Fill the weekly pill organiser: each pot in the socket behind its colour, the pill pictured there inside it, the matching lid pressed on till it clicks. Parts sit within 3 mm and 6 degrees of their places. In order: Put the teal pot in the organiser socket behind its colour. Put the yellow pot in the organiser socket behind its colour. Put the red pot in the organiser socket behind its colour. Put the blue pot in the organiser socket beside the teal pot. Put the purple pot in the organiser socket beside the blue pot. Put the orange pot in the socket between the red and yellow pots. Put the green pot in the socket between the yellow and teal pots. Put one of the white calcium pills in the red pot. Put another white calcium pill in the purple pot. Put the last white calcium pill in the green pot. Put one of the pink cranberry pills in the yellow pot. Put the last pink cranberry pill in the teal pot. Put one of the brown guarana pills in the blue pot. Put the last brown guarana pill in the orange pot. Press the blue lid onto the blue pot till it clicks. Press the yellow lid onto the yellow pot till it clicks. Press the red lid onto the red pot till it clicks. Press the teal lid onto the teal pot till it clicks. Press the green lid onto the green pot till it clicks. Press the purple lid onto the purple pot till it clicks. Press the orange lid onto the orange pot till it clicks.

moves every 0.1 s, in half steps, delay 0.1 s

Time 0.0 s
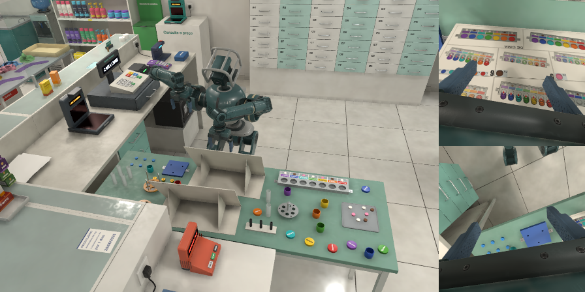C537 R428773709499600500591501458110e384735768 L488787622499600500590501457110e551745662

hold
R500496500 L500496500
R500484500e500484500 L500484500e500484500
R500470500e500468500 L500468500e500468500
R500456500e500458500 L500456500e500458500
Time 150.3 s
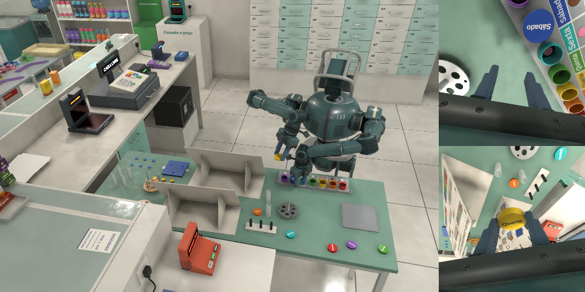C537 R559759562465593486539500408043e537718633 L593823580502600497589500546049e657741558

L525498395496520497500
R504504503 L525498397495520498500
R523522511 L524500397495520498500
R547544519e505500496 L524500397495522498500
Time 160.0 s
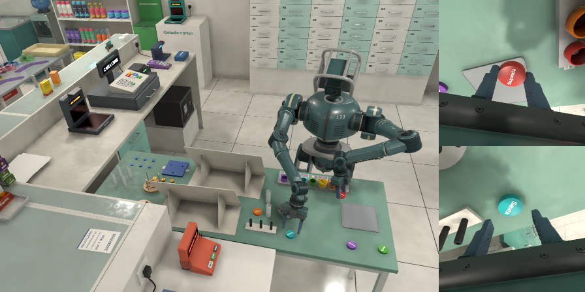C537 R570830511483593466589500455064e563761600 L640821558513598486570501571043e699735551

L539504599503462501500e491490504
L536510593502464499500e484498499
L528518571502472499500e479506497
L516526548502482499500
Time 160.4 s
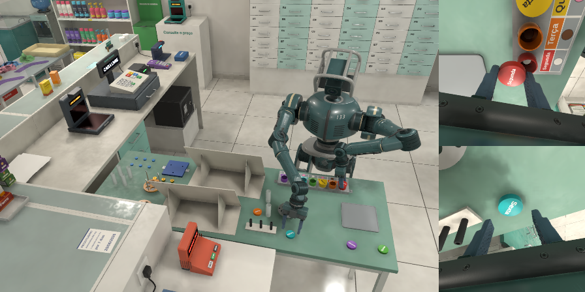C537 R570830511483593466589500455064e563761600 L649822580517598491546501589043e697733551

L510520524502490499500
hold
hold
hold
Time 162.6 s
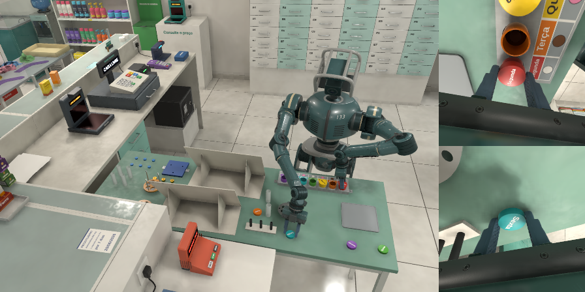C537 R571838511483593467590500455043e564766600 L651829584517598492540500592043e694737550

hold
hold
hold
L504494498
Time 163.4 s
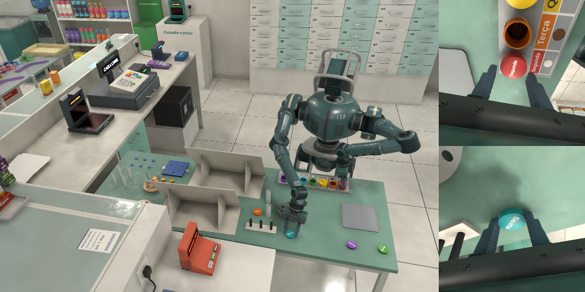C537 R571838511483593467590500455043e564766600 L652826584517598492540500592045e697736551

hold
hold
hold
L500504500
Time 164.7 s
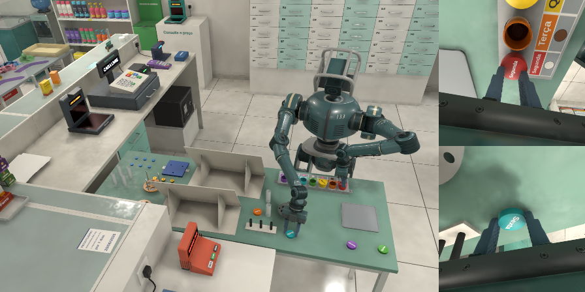C537 R571838511483593467590500455043e564766600 L652827584517598492540501592025e697737550

R501496497 L503490492
R500476500500502500500 L508480456501500502500e547484510
R503454507500506500500 L513476418500500504540e579486515
R514436529500514500500 L520484395503500505500e590502516
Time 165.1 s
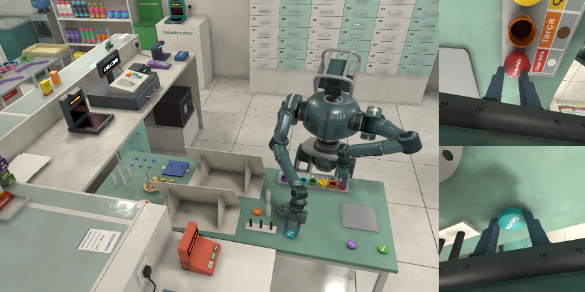C537 R571837511483593467589500455043e563765600 L653826582517598493540500591025e701735551

R528436553502518499500 L521492388503500505500e587526514
R538452577502522499500e460426524 L521496388502500504500e570536511
R546472591502522499500 L519496388500500504500e550526511
R549488596502522499500 L519498388501500506500e534512510
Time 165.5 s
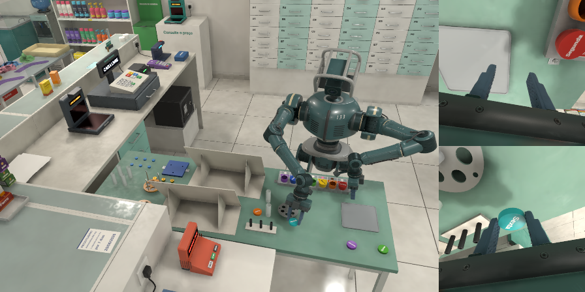C537 R575824519480593468585500447043e556751604 L656823560513599495540500592052e719739554

R548496599502524499500 L519500388503500505500e521512506
R546500600502524499500 L519500388502500504500
R543502602502524499500 L517500389500500504500
R533500604502522499500 L517500389501500506500
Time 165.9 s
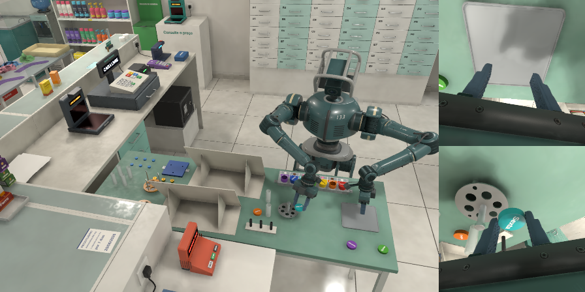C537 R586821541474593472573500432043e552741608 L661823534508600497540499592065e724742555

R523498607502522499500 L518504391503500505500
R519498608502524499500 L518506391503500505500
R522498609502524499500 L516508390501500506500
R528498609503524501500e506478504 L517514394500500504500
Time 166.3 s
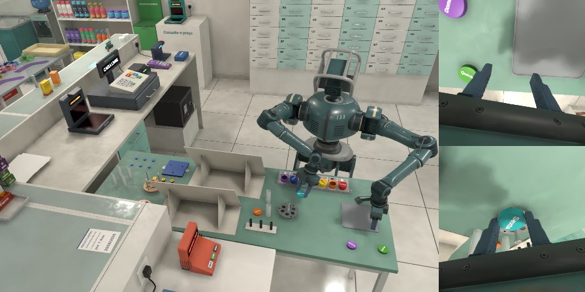C537 R591821564471593477561500421043e549736611 L664823510504600499540499592065e720746553

R532500607503524501500e516482497 L516520401500500504500
R532504602501522502500e518490491 L510530424500500504500
R529510597500520500500e521498488 L505536451
R522522574502516499500 L500524478
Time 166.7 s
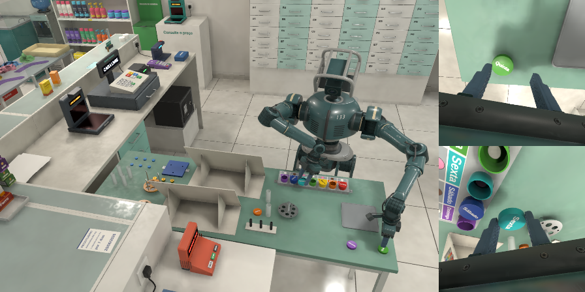C537 R597820586467593482548500412043e551732611 L668827490500600500540500592065e710753549

R513528545502512499500
R508522521
L498500501500500500500
hold
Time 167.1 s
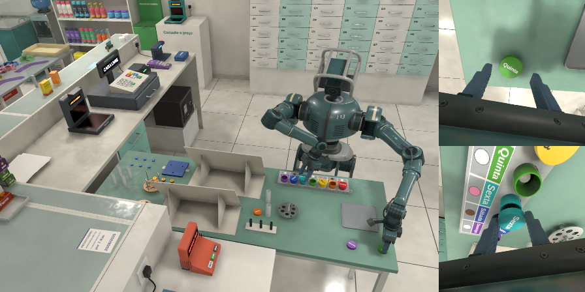C537 R601825597466593485540500408043e555735608 L668830487500600500540500592065e707756548

hold
hold
R502506499 L499512498
R504510498 L498524496
R502514499 L498530496501502502500
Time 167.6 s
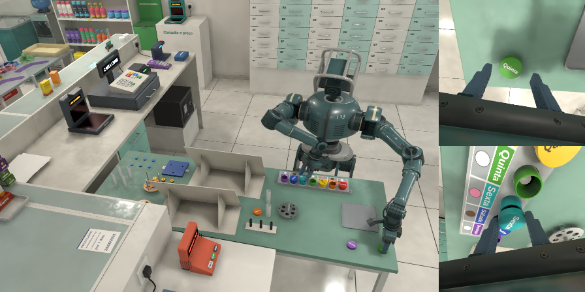C537 R601825597466593485540500408043e555735608 L668831487500600500540500592065e706756548

R500512500 L499528498
R500510500 L500522500500500500500
R500508500 L500516500
L500508500
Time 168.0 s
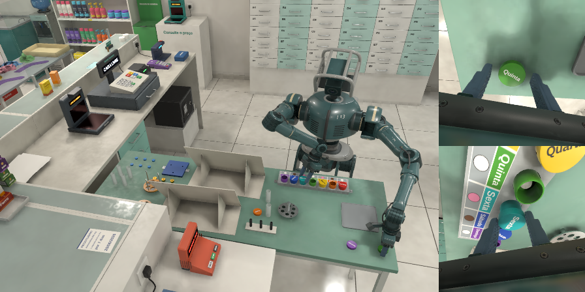C537 R601828597466593485540500408043e556737607 L667836486499600500540500591065e705760548

hold
hold
L502500499500500500466
hold
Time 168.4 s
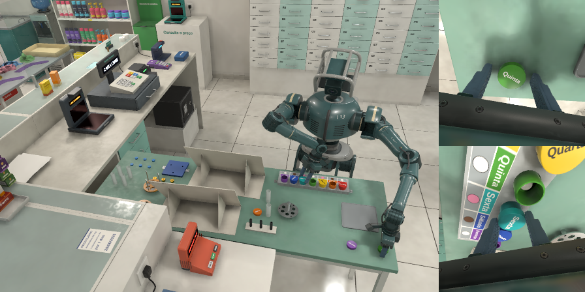C537 R601828597466593485540500408043e556737607 L667837486499600500540500592065e704760548

L500500500
hold
hold
hold
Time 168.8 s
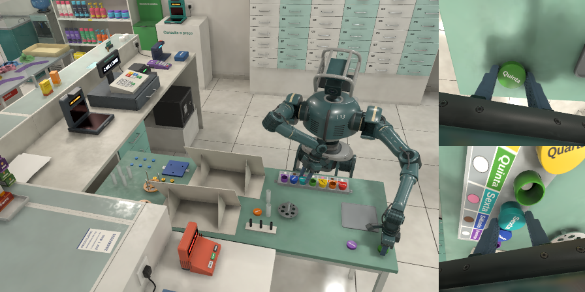C537 R601828597466593485540500408043e556737607 L668838486499600500540500592044e704760548

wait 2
R500500500501500502510
R500500500501500502509
R502500499500500500500
hold
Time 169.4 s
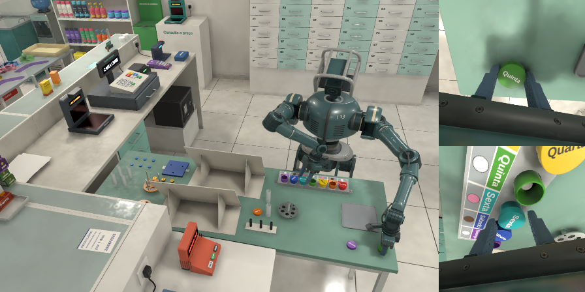C537 R601828597465593486540501408052e556737607 L668837486499600500540500592043e704760548

R497494499
R490482498
R489480496500500500472
R495488498
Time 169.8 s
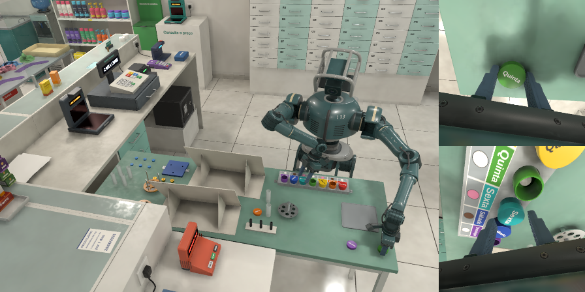C537 R600827596466593485540500408052e555736608 L668838486499600500540500592043e704760548

hold
hold
hold
hold
R499504498
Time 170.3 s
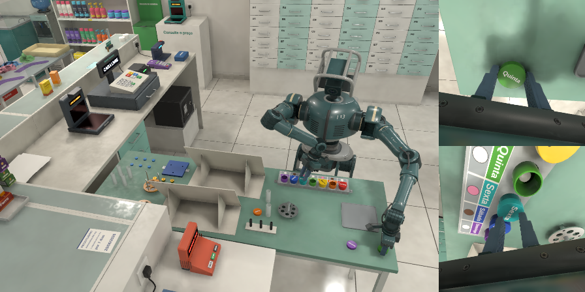C537 R600825596466593485540500408024e554735609 L668837486499600500540500592043e704760548

R499510498
R500520500
R501528502
R498532501
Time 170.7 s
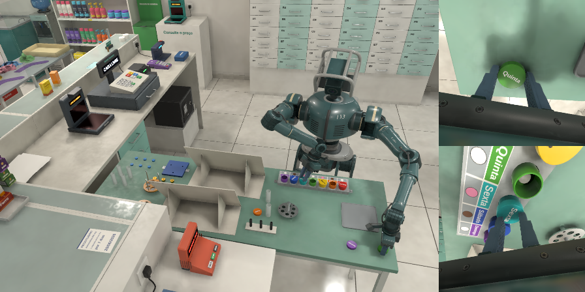C537 R600827596465593485540500408024e554736608 L668837486499600500540500592043e704760548

R498530501
hold
hold
hold
R498510501 L499486498
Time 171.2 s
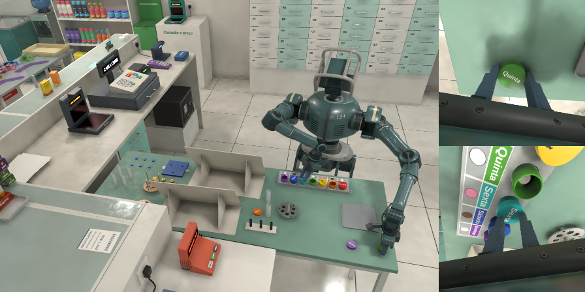C537 R600827596465592484540500408024e555736608 L668837487499600500540500592043e704760548

R493488503503500496500 L496470502
R472464516503502492500 L487452524
R450440531504506489540 L474444552
R436434542506508486500 L463450571e538448515
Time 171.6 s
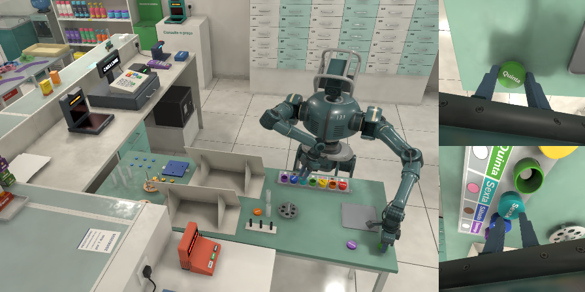C537 R599825596466593486540500408024e550734611 L667834487499600500540500592043e707756548

R432438542506508484500 L456466584
R429442541506508484500 L452478590
R430442543506508486500e421488634 L453484592
R428442544506508486500e433500641 L452488594
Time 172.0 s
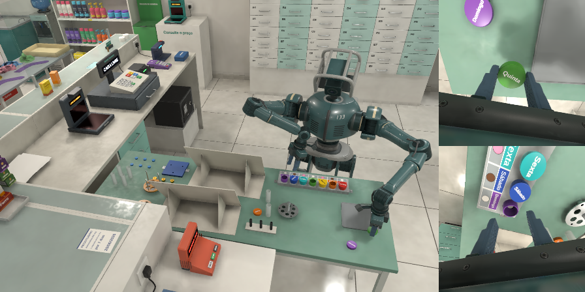C537 R583810605477597491534499406053e530728634 L658824505500600500540500592043e714747551

R427442542505508487500 L452492594500500500500
R427444542505506487500 L450494593
R427444542506506486500 L451496592
R427444542506508484500 L451496592501500502500e477480498
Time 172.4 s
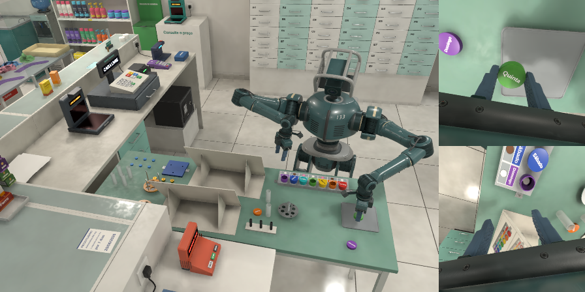C537 R567798615486599495529499404064e517732665 L648822525500600500540500592043e714744552

R426444540505508487500 L451498592
R432448538505506487500 L451498592
R440456531504506489500 L450500593
R463474520 L452500594
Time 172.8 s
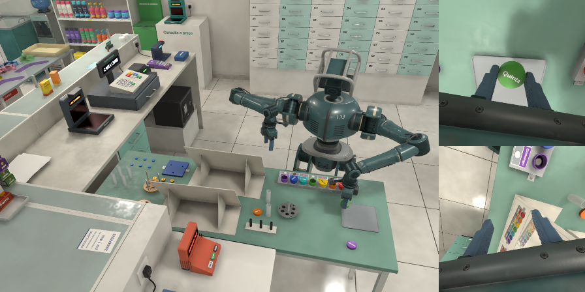C537 R552786623498600499524499403064e515743688 L638821545500600500540501592043e708740551

R486490507502502499500 L452500594
L451500592501500502500e435486498
L452502594e428486502
L451502595e422490504
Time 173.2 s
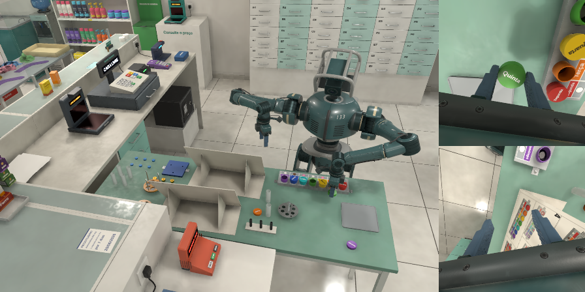C537 R547782626500600500522500402064e515746692 L628821565500600500540500592043e696738550

L451502595e418492509
L453504592
L458508583
L469518564
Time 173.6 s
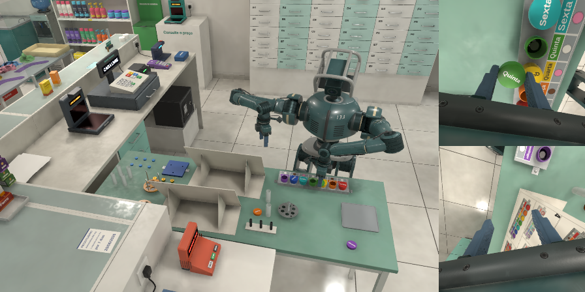C537 R547782626500600500522500402064e515746692 L618822585500600499540500592043e678736552

L480522541
L489516519
L495508504501502502500
L500502500
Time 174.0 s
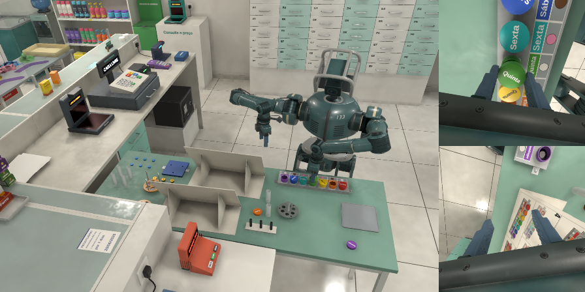C537 R547782626500600500522500402064e515746692 L614826594500600500540500592043e667738554

hold
hold
L500504500
L499510498
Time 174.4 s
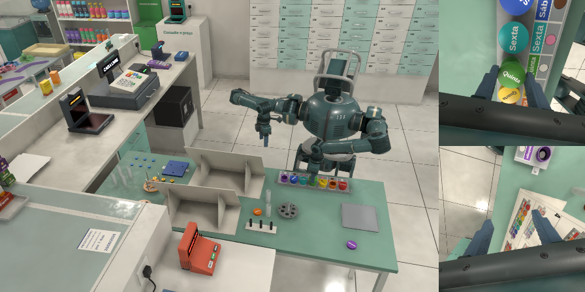C537 R547782626500600500522500402064e515746692 L614826595500600500541500591043e668738554

L499512498
L500512500
L501512502500498500500
L500508500
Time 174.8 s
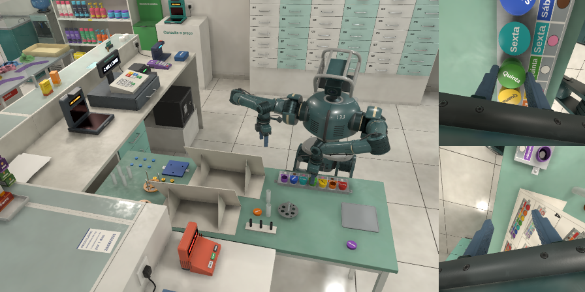C537 R547782626500600500522500402064e515746692 L613828594500600500541500591043e667739554

L500504500
hold
hold
hold
L500500500500500500510
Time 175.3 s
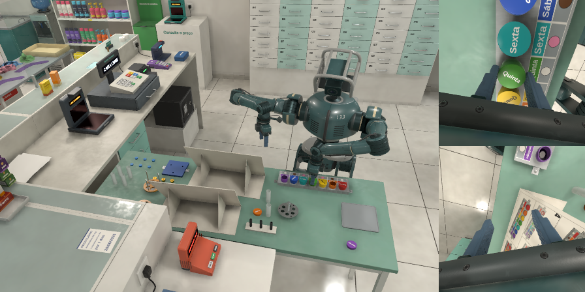C537 R547782626500600500522500402064e515746692 L613829594500600500540500592043e667740554

L500500500500500500509
hold
hold
L500494500
L502482499
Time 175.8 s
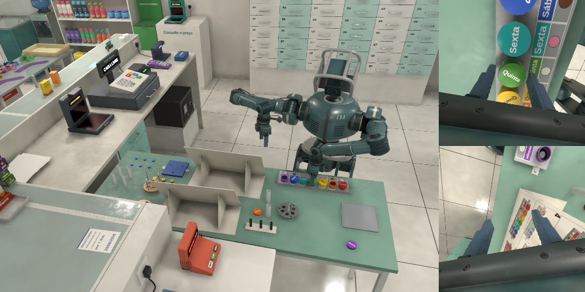C537 R547782626500600500522500402064e515746692 L614829594500600500540500592052e667740554

L502478499500500500472
hold
hold
hold
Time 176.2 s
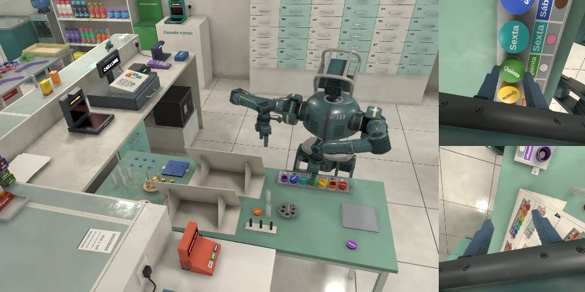C537 R547782626500600500522500402064e515746692 L614826594500600500540500592034e668738554

hold
hold
L500504500
L500510500
L500520500
